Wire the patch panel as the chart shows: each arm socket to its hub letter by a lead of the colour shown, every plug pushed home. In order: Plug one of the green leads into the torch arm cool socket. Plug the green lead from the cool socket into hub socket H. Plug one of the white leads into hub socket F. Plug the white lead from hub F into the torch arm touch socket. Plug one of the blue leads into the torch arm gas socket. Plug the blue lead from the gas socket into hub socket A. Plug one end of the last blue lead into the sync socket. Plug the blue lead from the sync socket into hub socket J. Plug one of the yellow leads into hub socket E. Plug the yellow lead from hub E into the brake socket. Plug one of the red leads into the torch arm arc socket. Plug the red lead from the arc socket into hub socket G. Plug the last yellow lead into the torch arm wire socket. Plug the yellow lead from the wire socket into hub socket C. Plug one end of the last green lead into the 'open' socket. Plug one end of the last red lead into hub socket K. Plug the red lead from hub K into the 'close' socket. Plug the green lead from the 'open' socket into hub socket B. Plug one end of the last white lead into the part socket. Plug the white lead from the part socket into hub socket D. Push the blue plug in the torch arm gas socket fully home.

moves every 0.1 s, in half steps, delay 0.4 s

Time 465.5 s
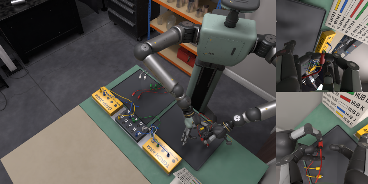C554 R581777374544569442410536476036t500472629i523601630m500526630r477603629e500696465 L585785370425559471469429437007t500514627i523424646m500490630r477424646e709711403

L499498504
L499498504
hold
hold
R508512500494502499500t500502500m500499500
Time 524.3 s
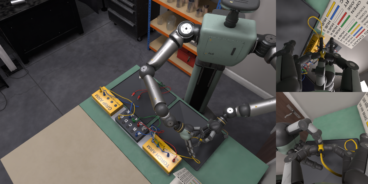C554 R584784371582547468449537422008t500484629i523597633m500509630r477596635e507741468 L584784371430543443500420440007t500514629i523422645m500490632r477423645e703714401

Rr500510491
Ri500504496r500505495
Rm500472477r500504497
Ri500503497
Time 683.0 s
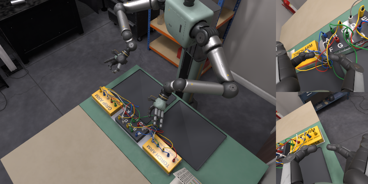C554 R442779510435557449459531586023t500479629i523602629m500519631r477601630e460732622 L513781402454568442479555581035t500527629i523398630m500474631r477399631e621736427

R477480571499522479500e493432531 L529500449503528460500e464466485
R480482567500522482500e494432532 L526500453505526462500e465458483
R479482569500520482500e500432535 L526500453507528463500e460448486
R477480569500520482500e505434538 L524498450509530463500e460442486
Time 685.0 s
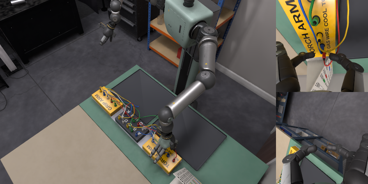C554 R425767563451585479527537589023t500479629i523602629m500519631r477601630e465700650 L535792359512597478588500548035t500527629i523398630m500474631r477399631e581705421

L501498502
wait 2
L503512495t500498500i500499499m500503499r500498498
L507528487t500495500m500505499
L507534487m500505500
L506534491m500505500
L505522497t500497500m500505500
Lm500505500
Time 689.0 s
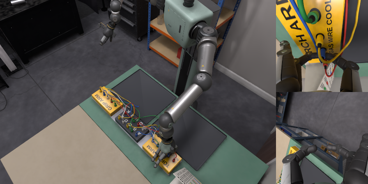C554 R425767563451585479527537589023t500479629i523602629m500519631r477601630e465700650 L536800356512597478588500548008t500515629i523407637m500490631r477397628e578710422

L503506503
L503512503
L503518503
L503518503500502500500
hold
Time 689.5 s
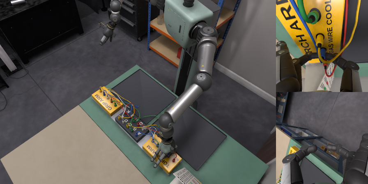C554 R425767563451585479527537589023t500479629i523602629m500519631r477601630e465700650 L536800356512597478588500548008t500515629i523404635m500490631r477396628e577710422

L503506503
L503498503
L503496503
hold
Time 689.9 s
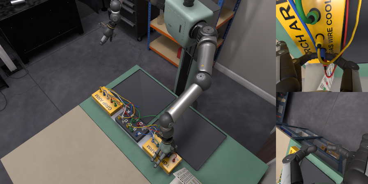C554 R425767563451585479527537589023t500479629i523602629m500519631r477601630e465700650 L536801356512597477588501548008t500515628i523404635m500489631r477396628e578711422

hold
hold
Lt500497499i500496497m500516489r500501501
Lt500502500m500494498
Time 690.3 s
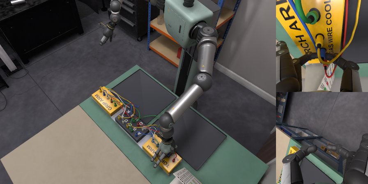C554 R425767562451585479527537589023t500479629i523602629m500519631r477601630e465700650 L536801356512597478588500548008t500515629i523404635m500490631r477396628e578710421

Lt500507501i500496496m500489498
Lt500510500i500496496m500484498
Lt500513500i500497497m500485500
R501500502 Lt500508500m500493501
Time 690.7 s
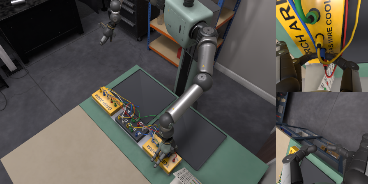C554 R425767563451585479527537589023t500479629i523602629m500519631r477601630e465700650 L536801356512597477588500548008t500516629i523402633m500490631r477397629e578710421

Lt500504500m500498501
Lt500501500m500501501
hold
hold
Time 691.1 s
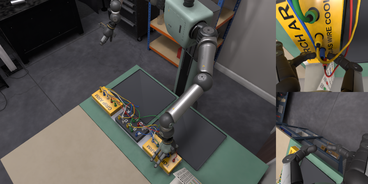C554 R425767563451585479527537589023t500479629i523602629m500519631r477601630e465700650 L537801356512597477588500548031t500524629i523398630m500476629r477397629e578710421

L501498502
hold
L501496502
L501492504
L501484506
L501464506
L501444506
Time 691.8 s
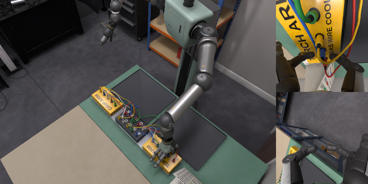C554 R425767563451585479527537589023t500479629i523602629m500519631r477601630e465700650 L536801356512597477588500547036t500528629i523398629m500474631r477397629e578710421

L498424510
L495418511e495454503
L500448508e489462504
L501480506e487484503
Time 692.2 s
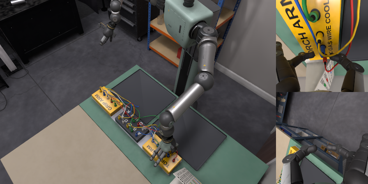C554 R425767563451585479527537589023t500479629i523602629m500519631r477601630e465700650 L536794356512597477588500547036t500528629i523398629m500474631r477397629e580707421

Le489502502
hold
hold
L487490530499512504500e515486497
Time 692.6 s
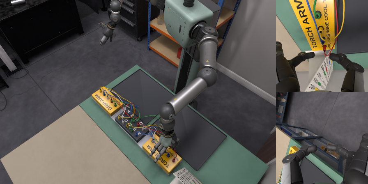C554 R425767563451585479527537589023t500479629i523602629m500519631r477601630e465700650 L536783358512597477588500548036t500528629i523398629m500474631r477397629e581700421

L471484563500524508500e545480494
L461480587500534510500
L451478599497538512500
L446478604497542512500
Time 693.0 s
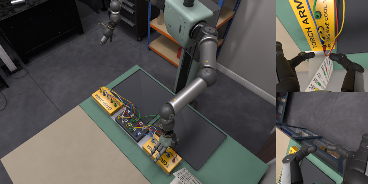C554 R425768562451585479527537589023t500479629i523602629m500519631r477601630e465700650 L534782360510597477590501544036t500528629i523398629m500474631r477397629e583699421

L446478606495544513500
L446480606493542513500e518494500
L448478605493540511500e506488501
L446476606491542512500
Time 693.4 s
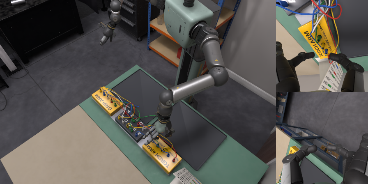C554 R425767563451585479527537589023t500479629i523602629m500519631r477601630e465700650 L525779377497597474597509522036t500528629i523398629m500474631r477397629e593697420

L449478603489542512500
L449480603487540511500
L449480601487538511500
L453480592487534509500e467490502
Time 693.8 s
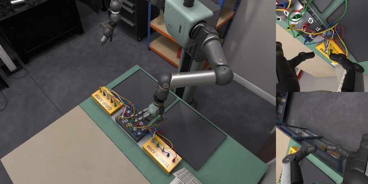C554 R425767563451585479527537589023t500479629i523602629m500519631r477601630e465700650 L511773403478593471597518484036t500528629i523398629m500474631r477397629e599696420

L463482577488530507500e470484503
L473488559490522506500
L483492537493514504500
L492494517
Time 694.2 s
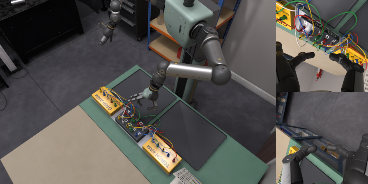C554 R425767563451585479527537589023t500479629i523602629m500519631r477601630e465700650 L501770422464589471588522458036t500528629i523398629m500474631r477397629e596695420

L501498506500502502500
hold
hold
hold
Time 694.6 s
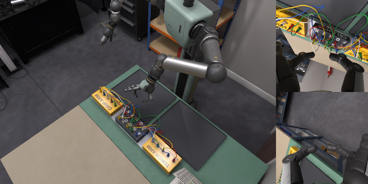C554 R425767563451585479527537589023t500479629i523602629m500519631r477601630e465700650 L495767433456585470580522444036t500528629i523398629m500474631r477397629e590693421

hold
L500498498
hold
hold
hold
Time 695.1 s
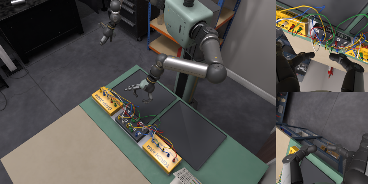C554 R425767563451585479527537589023t500479629i523602629m500519631r477601630e465700650 L495767433456585471580522444036t500528629i523398629m500474631r477397629e590693421

hold
hold
hold
hold
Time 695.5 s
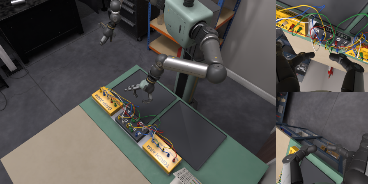C554 R425767563451585479527537589023t500479629i523602629m500519631r477601630e465700650 L495767433456585471580523444036t500528629i523398629m500474631r477397629e590693420

hold
hold
hold
hold
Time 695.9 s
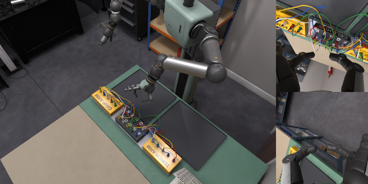C554 R425767563451585479527537589023t500479629i523602629m500519631r477601630e465700650 L495767433456585471580522444036t500528629i523398629m500474631r477397629e590693420

hold
hold
hold
hold
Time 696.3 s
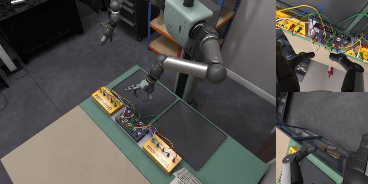C554 R425767563451585479527537589023t500479629i523602629m500519631r477601630e465700650 L495767433456585471580522444036t500528629i523398629m500474631r477397629e590693420

done
